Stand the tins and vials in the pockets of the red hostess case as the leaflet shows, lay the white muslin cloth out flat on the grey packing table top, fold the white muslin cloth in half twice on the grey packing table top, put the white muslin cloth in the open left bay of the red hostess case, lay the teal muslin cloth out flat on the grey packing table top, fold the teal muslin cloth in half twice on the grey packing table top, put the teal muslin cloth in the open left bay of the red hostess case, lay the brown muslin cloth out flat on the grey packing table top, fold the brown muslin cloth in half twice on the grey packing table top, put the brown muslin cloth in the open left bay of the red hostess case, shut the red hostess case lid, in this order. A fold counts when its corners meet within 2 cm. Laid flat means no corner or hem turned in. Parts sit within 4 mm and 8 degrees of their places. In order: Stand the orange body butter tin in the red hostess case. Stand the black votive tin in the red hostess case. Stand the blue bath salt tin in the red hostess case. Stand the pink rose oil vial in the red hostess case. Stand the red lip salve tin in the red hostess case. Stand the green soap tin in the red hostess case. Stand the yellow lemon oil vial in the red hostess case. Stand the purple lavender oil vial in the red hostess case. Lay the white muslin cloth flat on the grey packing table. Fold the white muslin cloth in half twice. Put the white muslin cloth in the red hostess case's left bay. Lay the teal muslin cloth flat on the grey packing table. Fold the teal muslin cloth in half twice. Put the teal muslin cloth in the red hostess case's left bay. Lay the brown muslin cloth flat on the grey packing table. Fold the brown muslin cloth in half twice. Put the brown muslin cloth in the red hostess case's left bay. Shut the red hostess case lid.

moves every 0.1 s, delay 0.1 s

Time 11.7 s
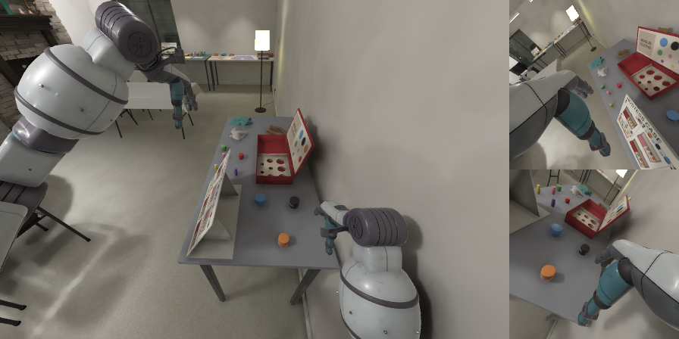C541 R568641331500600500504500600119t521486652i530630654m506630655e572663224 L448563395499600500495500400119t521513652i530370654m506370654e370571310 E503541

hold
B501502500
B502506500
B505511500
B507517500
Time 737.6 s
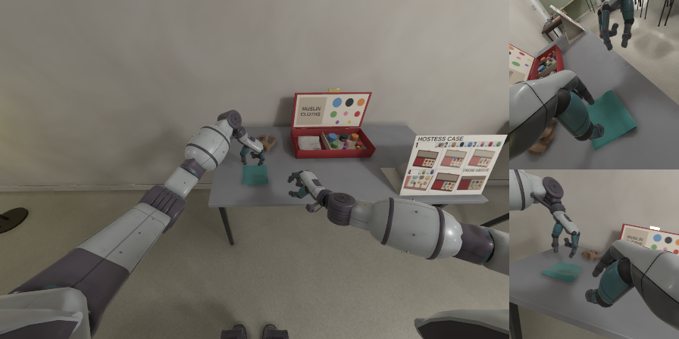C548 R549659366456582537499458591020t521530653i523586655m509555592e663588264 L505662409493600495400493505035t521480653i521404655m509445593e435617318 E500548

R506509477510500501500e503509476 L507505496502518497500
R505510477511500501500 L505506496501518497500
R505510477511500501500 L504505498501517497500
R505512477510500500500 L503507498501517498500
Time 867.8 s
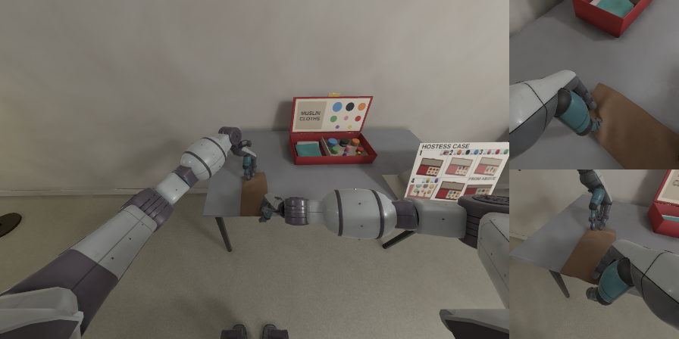C548 R514680343460591488500513599013t521535653i523581655m509554593e643593295 L501678403506584446452455424013t521466653i523419654m509446593e425617316 E500548

L502500502495513504500
L502500502498512503500
L501501502499509501500
L501501501500506500500
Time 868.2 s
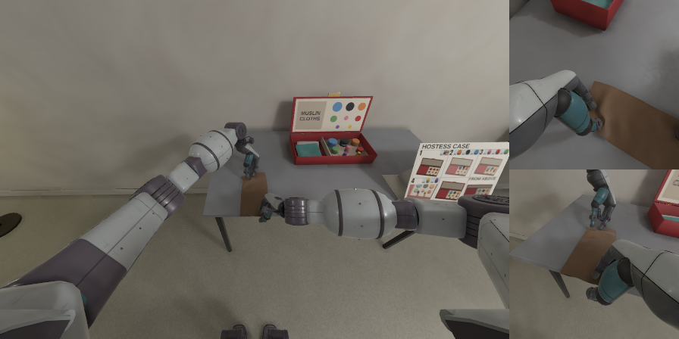C548 R514680343460591488500513599013t521535653i523581654m509554593e643593295 L501678403491580441442447438013t521466653i523419655m509446593e434611323 E500548

L500501500500503500500
Li499497501
hold
hold
Ri499502501 L499498500
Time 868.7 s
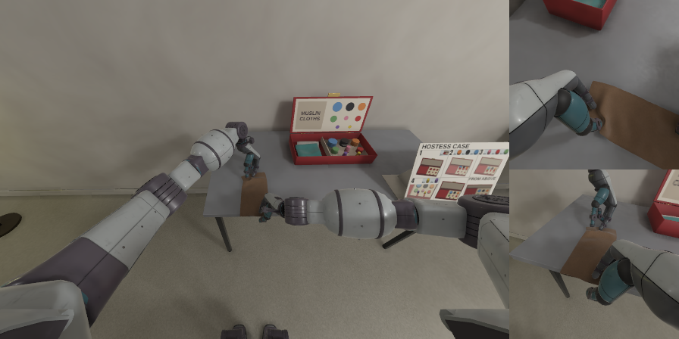C548 R514680343460591488500513599013t521535653i523581654m509554593e643593295 L501677404487580441438447442013t521466653i523418655m509446593e436610324 E500548

L499494500500498500500
L497488500500495500500
L495485500500492500500i500502500
L490486499500488500500
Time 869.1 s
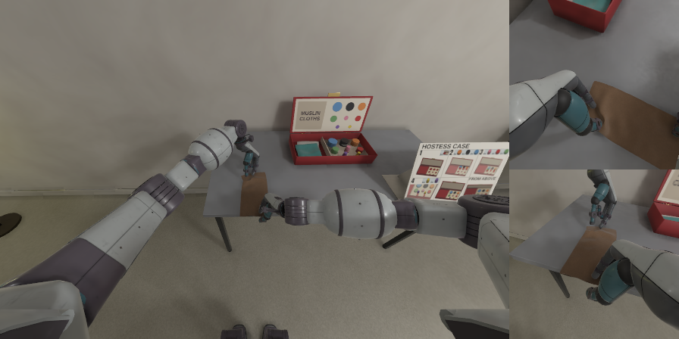C548 R514679343460591488500513599013t521535653i523581655m509554593e643593295 L500674403490580441441447439014t521466653i523416656m509446593e433610324 E500548

L485490498500485499500i500502499
L483495498501484499500
R500504499499500500500 L484499498501485499500e474509486
L487501497500486499500
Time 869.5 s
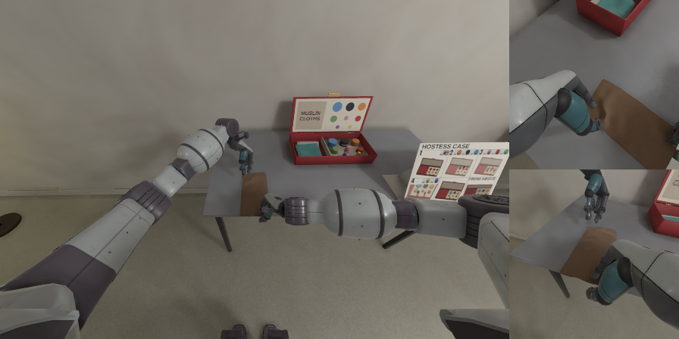C548 R514679343460591488500513599013t521535653i523581655m509554593e643593295 L496670403502581441453449428013t521466653i523419655m509446593e424613319 E500548

L489503497500489499500
L492502499501492500500
L495503499500494500500
hold
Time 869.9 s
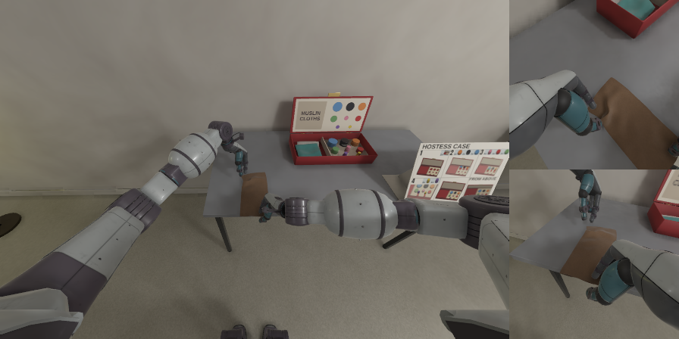C548 R514679343460591488500513599013t521535653i523581655m509554593e643593295 L491670401513582444467450420013t521466653i523419655m509446593e417616314 E500548

hold
L500501500
hold
L500502500
L500505499
L500508497
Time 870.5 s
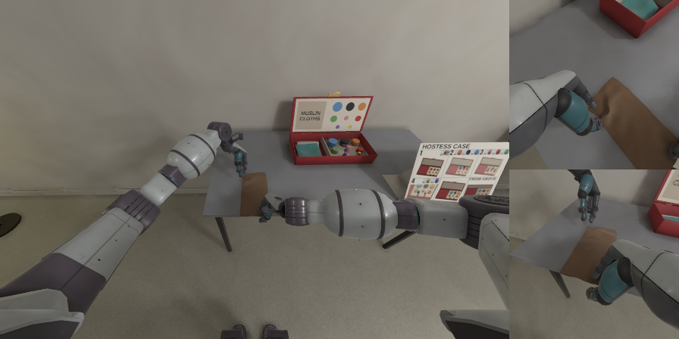C548 R514679343460591488500513599013t521535653i523581655m509554593e643593295 L491670401514581444468450420013t521466653i523419655m509446593e416616313 E500548

L500511497
L500512497
L500511497
L500509499
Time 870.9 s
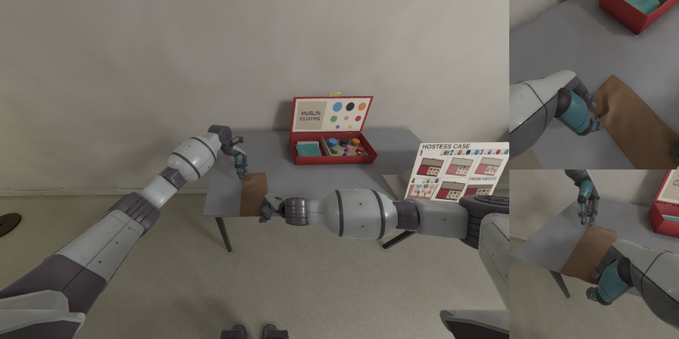C548 R514679343460591488500513599013t521535653i523581655m509554593e643593295 L491674400514581444468450420013t521466653i523419655m509446593e416618312 E500548

L500507500
L500505500
Ri499502500 L500503501501501500500
L500502503501502500500
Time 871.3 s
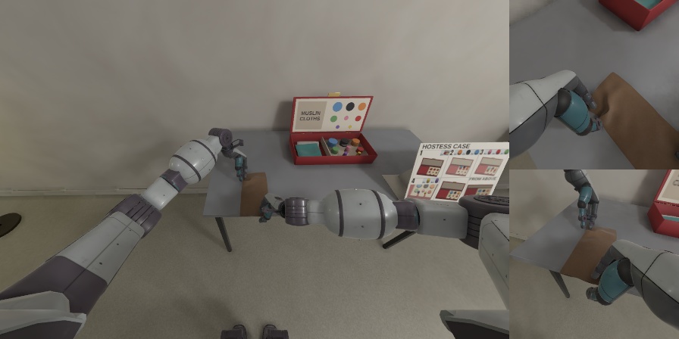C548 R514679343460591488500513599013t521535653i523581655m509554593e643593295 L491677399514581443468450420013t521466653i523419654m509446593e416619311 E500548

L500502504501504499500
L500501505501505499500i500498501
L501501506502506499500
L501501506502507499500
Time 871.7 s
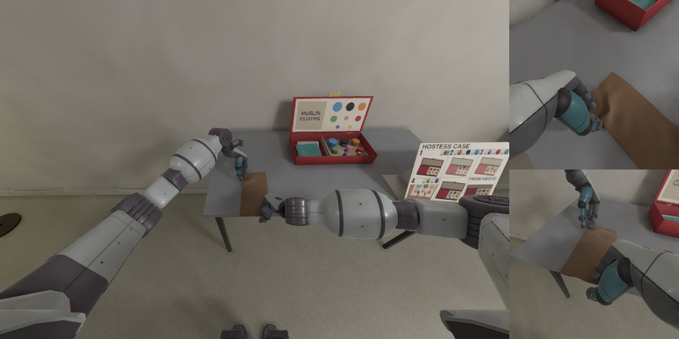C548 R514679343460591488500513599013t521535653i523582655m509554593e643593295 L491678401513582444464451420012t521466653i523420654m509446593e417618312 E500548

L501501506502507499500i499497501
L501501506502506499500
L500501505502505499500
L500502504501504499500
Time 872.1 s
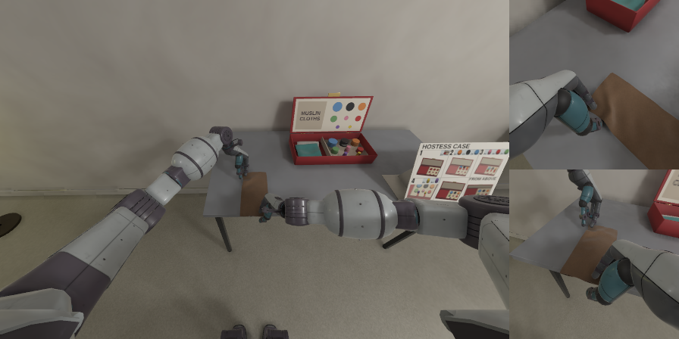C548 R514679343460591488500513599013t521535653i523581655m509554593e643593295 L491678404508584446454455423012t521466653i523420655m509446593e420617315 E500548

L500502504501503500500i499496501
L500501503501502500500i499495501
hold
Li499495500
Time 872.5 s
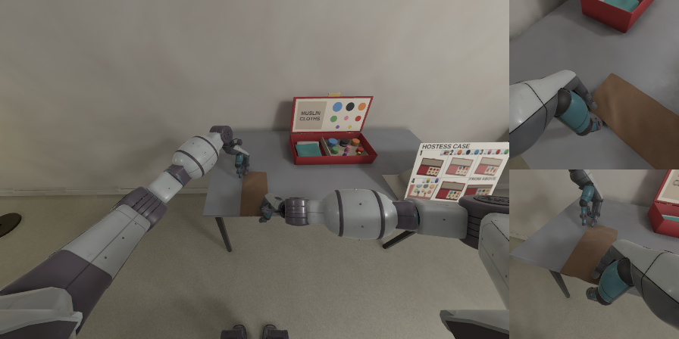C548 R514679343460591488500513599013t521535653i523582655m509554593e643593295 L491678405506585447450456425012t521466653i523420655m509446593e421616316 E500548

Li499495500
Li499495500
hold
Li499495501
hold
R500503499 L499502500
R500503498 L498502499
R500503496 L496502498
R500503496 L495502498
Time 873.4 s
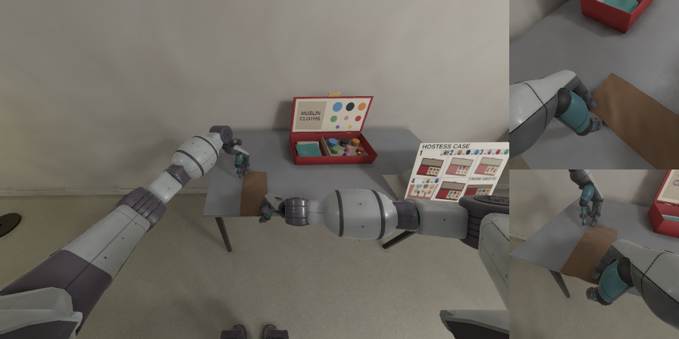C548 R514679343460591488500513599013t521535653i523582655m509554593e643593295 L491678405506585447450457425013t521466653i523418655m509446593e420616316 E500548

R500503497499500500500 L496503498
R500503497i500500501 L497502499i499497500
L498500499
L499498500
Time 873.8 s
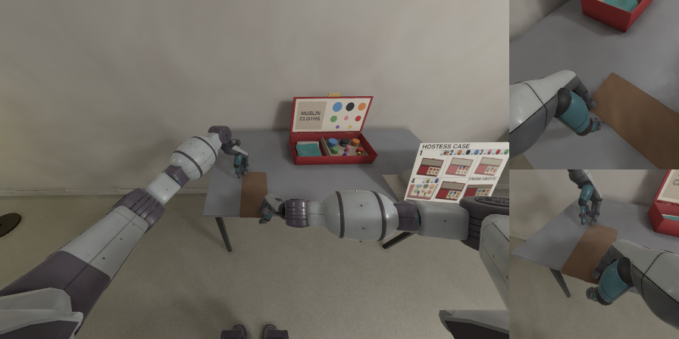C548 R514679341460591488500513599013t521535653i523583655m509554593e644593294 L490678405506585447450457425014t521466653i523418655m509446593e419616315 E500548

Li499498501
Ri500500499 Li499500501
L500500500i500502500
Ri499500499 Li500503499
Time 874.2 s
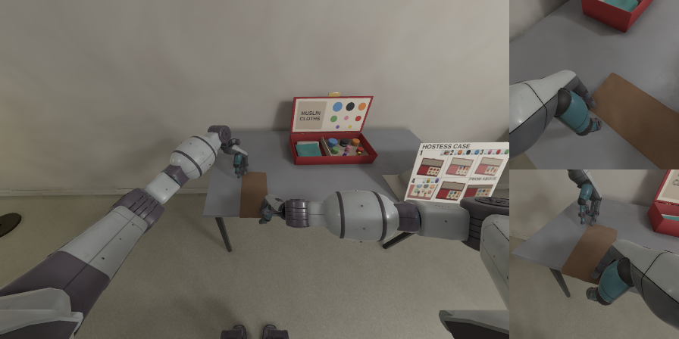C548 R514679341460591488500513599013t521535653i523582656m509554593e644593294 L489677404506585447450456425015t521466653i522415655m509446593e419616315 E500548

hold
hold
R500499499501500500500t500497500i499504501 L500493499501499499500t500501500i500499500
R499495499503500500500i499505501 L500486497503497498500t501502500i500497500
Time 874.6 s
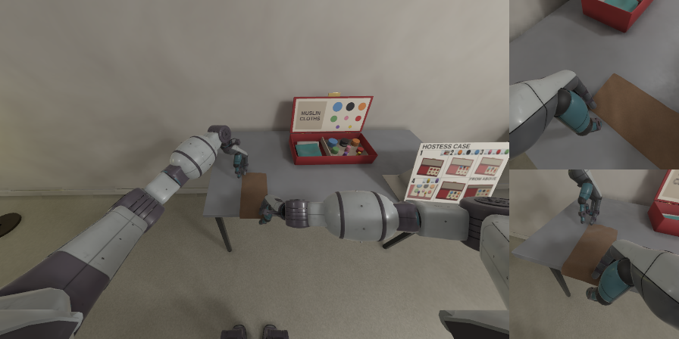C548 R514680341460591488500513599012t521535653i523580654m509554593e644593294 L489677404506585447450456425013t521466653i523418655m509446593e419616315 E500548

R499492498505500500500i499505501 L498483494505495497500
R498491497508500500500i500502500 L497485489507493496500t500502500
R499493496510500500500i500500499 L498488483509491495500
R500497496510500501500 L498490478511491494500e467516464
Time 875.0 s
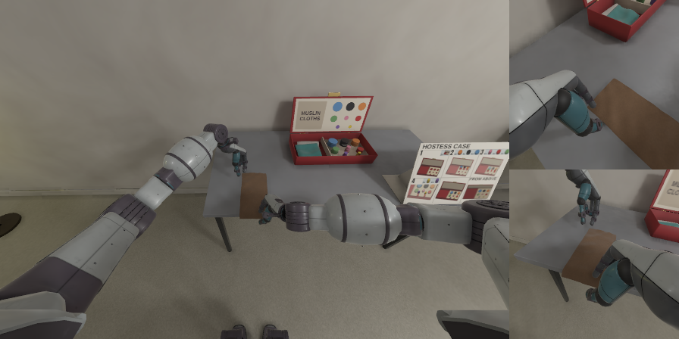C548 R514676341460591495500506600018t521532653i522585655m509554593e644595291 L489670402513588454454464419016t522468653i523416655m509446593e411619309 E500548

R501499496511500501500i500499500 L498492473511491493500
R502500496511500501500e503509487 L498493469511491492500
R503501496511500501500e504509487 L499496466511491493500
R503501497512500501500e504510485 L499496465512492493500
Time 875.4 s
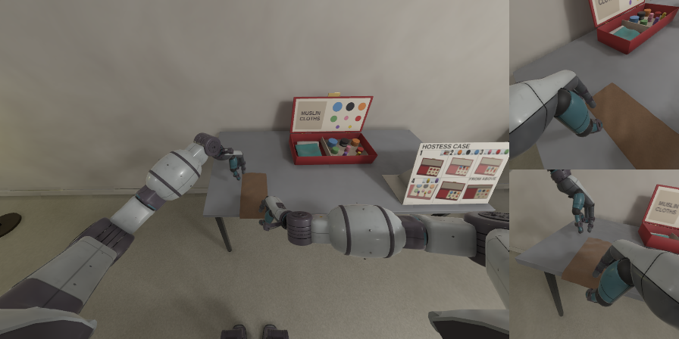C548 R514675340459591509499490600017t521532653i523584655m509554593e646598286 L489666392527592472463483409017t521468653i523416655m509446593e398626292 E500548

R504502496512500501500 L499498464513492493500
R504501496511500502500 L499499464513492493500
R504502496511500502500 L500501464513493494500
R504501497512500501500 L500502466513494494500
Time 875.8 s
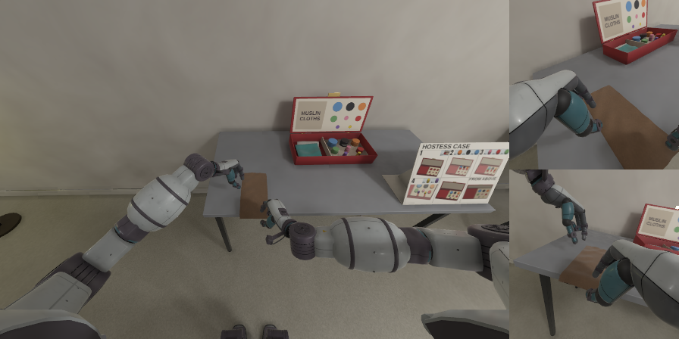C548 R516675339458588523499474597017t521532653i523584655m509554593e648602280 L490664378538592494474504404017t521468653i523416655m509446593e388633270 E500548

R503502498512500501500 L501504468514494494500
R503502498511500502500 L501505469515495495500
R503502498511499501500e500508490 L502506468515495496500
R503502499512499501500 L502508468515494497500
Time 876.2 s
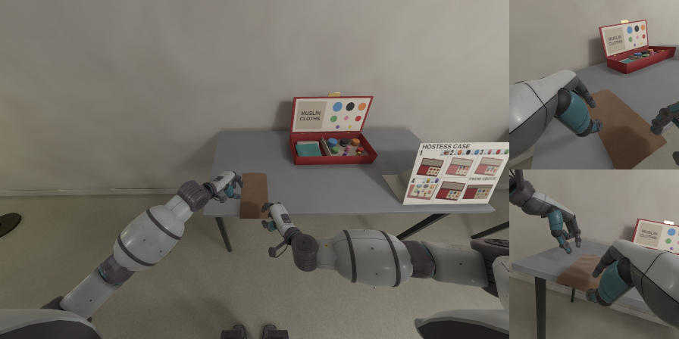C548 R517675339456582537500458591017t521532653i523584655m509554593e649607273 L490664365545588516483526405017t521468653i523416655m509446593e386640246 E500548

R502504499511500501500 L503510469515494497500
R503504499511500501500 L503510470516495498500
R502504499511500501500 L503512471516495498500
R502505499512500501500 L503514473516494498500
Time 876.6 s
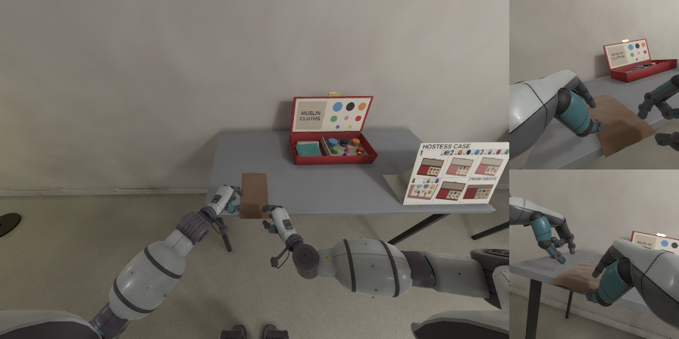C548 R518676339455574550499444583017t521532653i523584655m509554593e648610269 L491666353547579538492547412017t521468653i523415655m509446593e395647218 E500548

R502506500512500501500e495508496 L503515477516494498500
R503506500511499501500 L503516480516495499500
R502506501511499501500 L502519483515497499500
R502507500511500501500 L501522486515499499500
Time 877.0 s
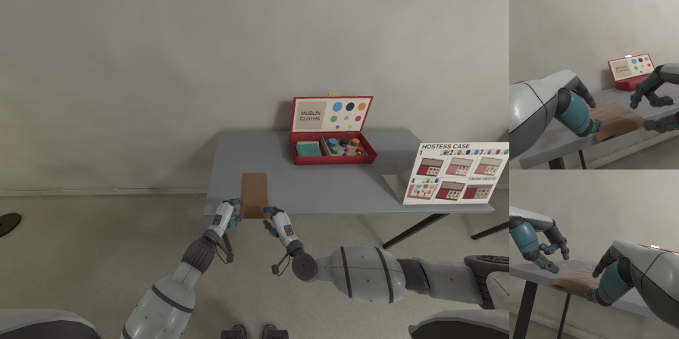C548 R519677340454564561499431572017t521532653i523584655m509554593e646613267 L492670345546566559500567425017t521469653i523416655m509446593e416651192 E500548

R501505501510500501500 L500521490514500499500
R501504501508499501500 L501518494511501500500
R501504501506500500500 L501514496508501500500
R501503500504500500500 L500510498505501500500
